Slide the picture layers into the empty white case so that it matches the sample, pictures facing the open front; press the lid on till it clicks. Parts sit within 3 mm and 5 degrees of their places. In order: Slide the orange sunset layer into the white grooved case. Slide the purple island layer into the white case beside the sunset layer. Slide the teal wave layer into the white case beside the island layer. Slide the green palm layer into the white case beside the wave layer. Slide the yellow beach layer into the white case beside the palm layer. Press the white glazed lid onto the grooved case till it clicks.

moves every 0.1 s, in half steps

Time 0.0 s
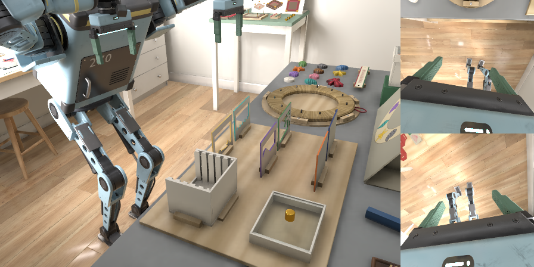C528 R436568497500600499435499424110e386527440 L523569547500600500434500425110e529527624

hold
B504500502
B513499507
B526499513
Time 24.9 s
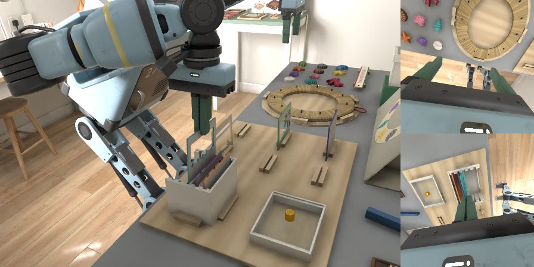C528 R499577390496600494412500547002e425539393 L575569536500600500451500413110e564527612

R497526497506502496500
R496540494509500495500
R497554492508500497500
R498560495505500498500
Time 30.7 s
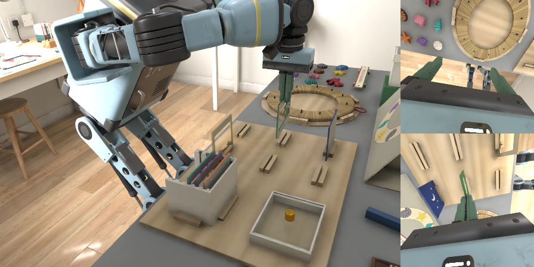C528 R549585446500600500412500548002e481536412 L575569537500600500451500413110e564527612

R440448442497498501500
R432454434e431474462
R429458433498500504500e425482461
R430458435e428492465
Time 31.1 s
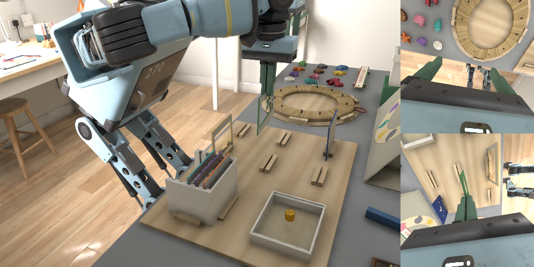C528 R535574431499600498412500547002e466531404 L575569536500600500451500413110e564527612

R429462433497500503500e428494469
R428470430e427496473
R428478430497500503500e421500475
R424486428
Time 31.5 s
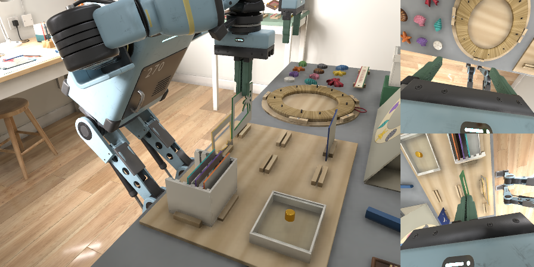C528 R519568416498600496412500547002e449531397 L575569536500600500451500413110e564527612

R424496428497500501500
R424498428497500503500
R424500428
R430504431497500501500
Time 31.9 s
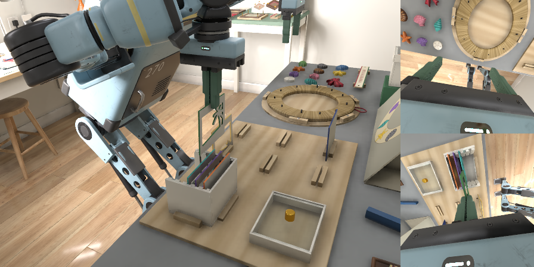C528 R502568400497600495412500547002e432535393 L575569536500600500451500413110e564527612

R443516445497500501500
R461526464
R482520481
R494508493499502502500
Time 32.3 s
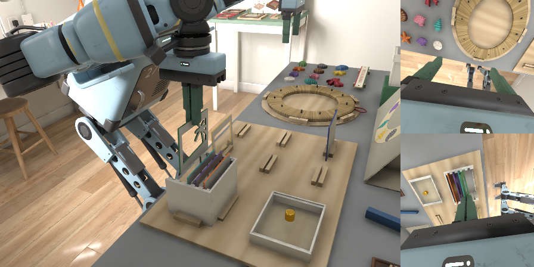C528 R495572393496600494412500547002e423540393 L575569536500600500451500413110e564527612

hold
hold
R500508500
R498518499e491500501
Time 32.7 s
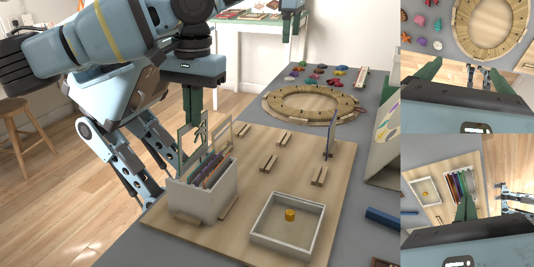C528 R495573393496600493412499548002e423540393 L575569536500600500451500413110e564527612

R500522500
R502518501501500498500
R499520497503500497500
R496526494506500496500
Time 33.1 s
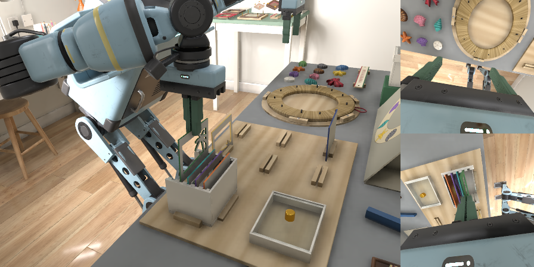C528 R495578392497600495412500548002e421541393 L575569536500600500451500413110e564527612

R496540494509502495500
R496552494508500497500
R498560495503500497500
R499558497
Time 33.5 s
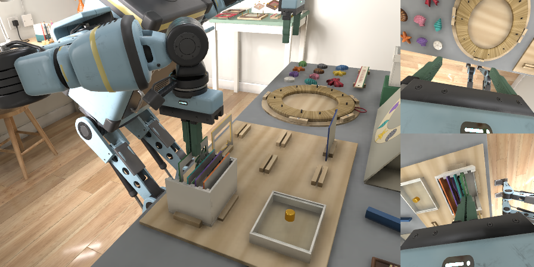C528 R494590391500600500412500548002e418545393 L575569536500600500451500413110e564527612

R498546499
R500530500
R500514500
hold
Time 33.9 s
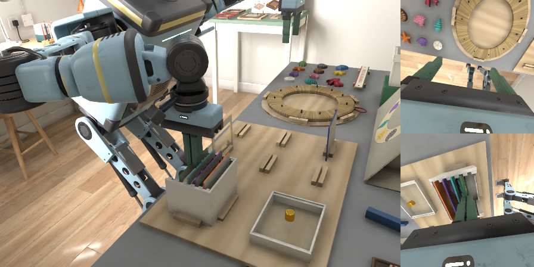C528 R494595391500600499412500548002e417547393 L575569536500600500451500413110e564527612

hold
R500502500500500500510
R500502500500500500507
hold
hold
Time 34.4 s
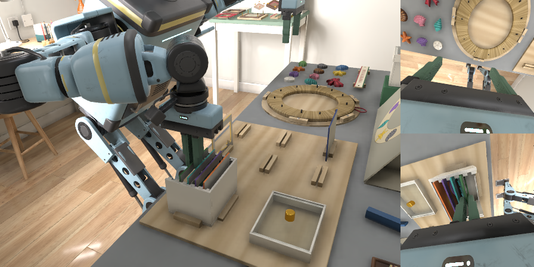C528 R494595391500600499412500548007e417547393 L575569536500600500451500413110e564527612

R500484500
R500458500
R507454518
R521474553e524482499
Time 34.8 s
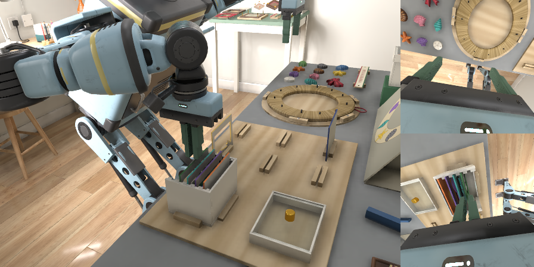C528 R494589393500600499412500548007e418546392 L575569536500600500451500413110e564527612

R531494576e538482499
R535498587e542484498
R533500590502498501500
R533500590
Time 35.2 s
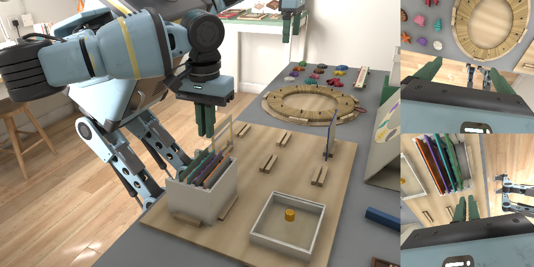C528 R501588411500600499412500548007e427542392 L575569536500600500451500413110e564527612

R536500589
R536498589
R531498581e558484507
R523500564e548484510
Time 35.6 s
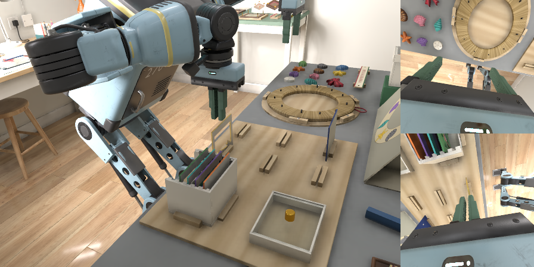C528 R508587430499600499412500548007e441539394 L575569536500600500451500413110e564527612

R515502541e528490505
R506500518
hold
hold
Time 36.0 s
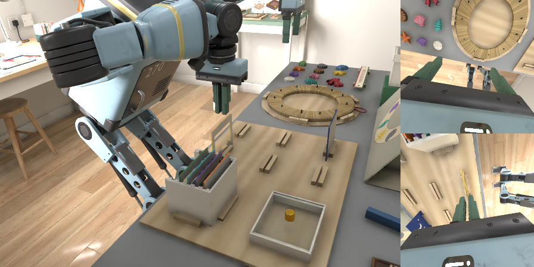C528 R510587436499600500412500547007e445537395 L575569536500600500451500413110e564527612

hold
R499518497501500498519
R497534497
R497536497
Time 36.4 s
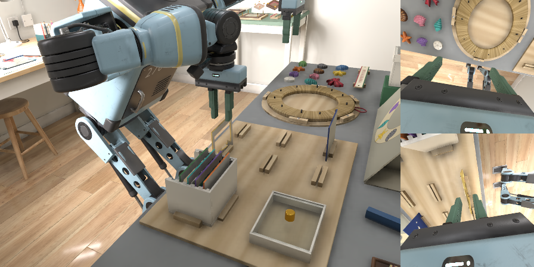C528 R510592435500600500412500547026e444539394 L575569536500600500451500413110e564527612

R501530498
R503524499
R506516496
hold
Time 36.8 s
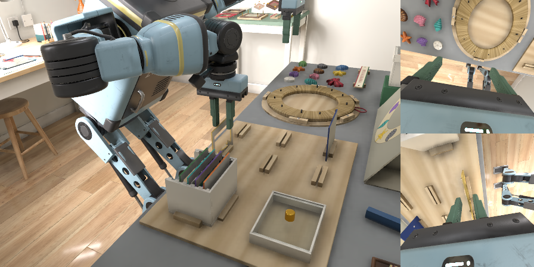C528 R511597435500600500412500547026e444542394 L575569536500600500451500413110e564527612

hold
R500500500
hold
R500500500500500500474
hold
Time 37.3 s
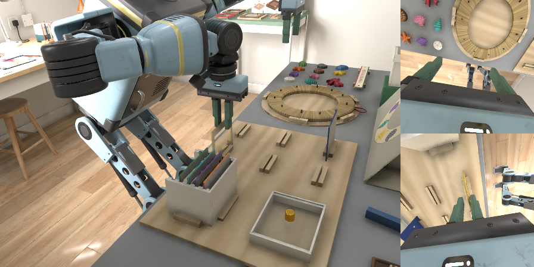C528 R511597435500600500412500547009e445542394 L575569536500600500451500413110e564527612

hold
hold
R500496500
R500470500
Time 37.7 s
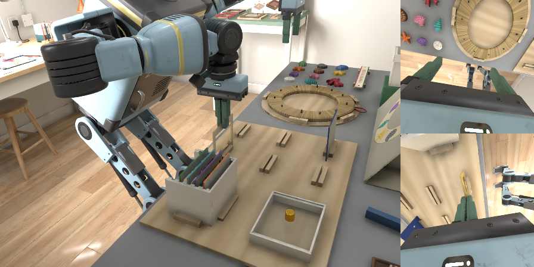C528 R511596435500600500412500547002e445542394 L575569536500600500451500413110e564527612

R499438497e496468505
R492420483499500502500
R482414466497500501500
R471422446497500501500
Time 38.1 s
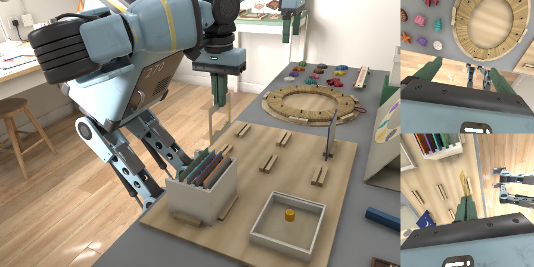C528 R508578429500600499412501547002e441536394 L575569537500600500451500413110e564527612

R464438430497500503500
R457466417496500505500
R454490409495500502500e437512495
R451502405495500502500e434518496
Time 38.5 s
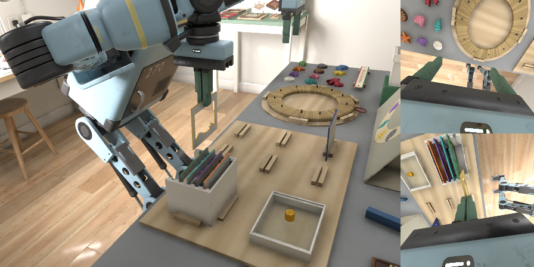C528 R499572410498600496412500547002e429536393 L575569536500600500451500413110e564527612

R452502408495500502500e444520498
R461502423497500503500e459516500
R471502440e471512501
R484500467497500501500e482504501
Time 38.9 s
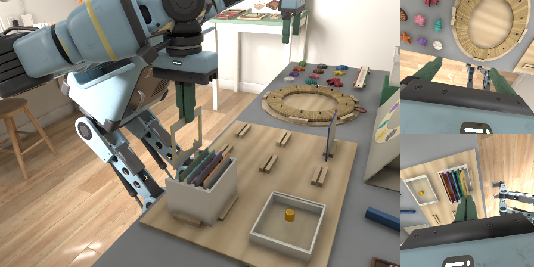C528 R491572395497600495412500547002e419540393 L575569536500600500451500413110e564527612

hold
hold
hold
R500512500
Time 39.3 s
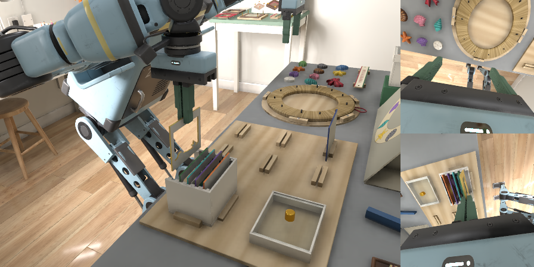C528 R491572395497600494412500547002e419540393 L575569536500600500451500413110e564527612

R500522500
R500522500
R502518501
R501520498503500499500
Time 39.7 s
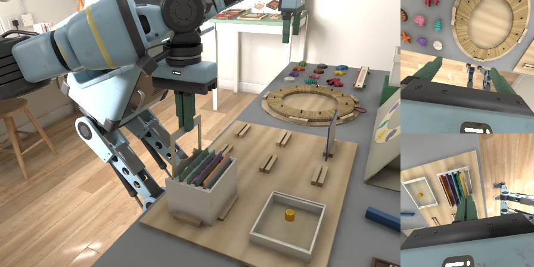C528 R491577395497600494412500547002e418541393 L575569536500600500451500413110e564527612

R498526495508500497500
R496540494509500495500
R496552494507502494500
R497560497
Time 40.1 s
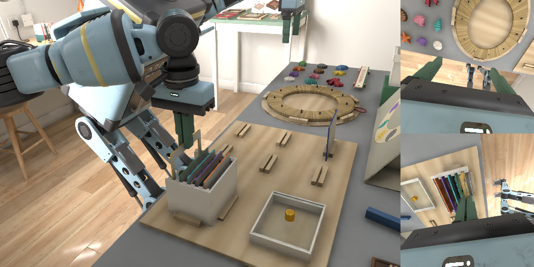C528 R490586393500600500412500548002e414545393 L575569536500600500451500413110e564527612

R501558498
R501544498
R500528500
R500514500500500500500
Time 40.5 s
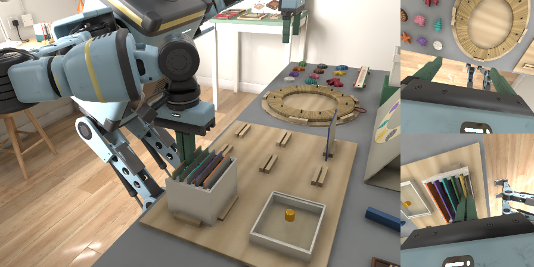C528 R490595393500600500412500548002e413548393 L575569536500600500451500413110e564527612

hold
R500502500
hold
R500502500500500500510
R500502500500500500507
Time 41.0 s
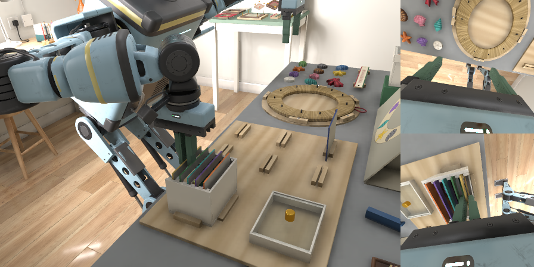C528 R490595393500600500412500548012e413548393 L575569536500600500451500413110e564527612

hold
hold
R500496500
R500472500
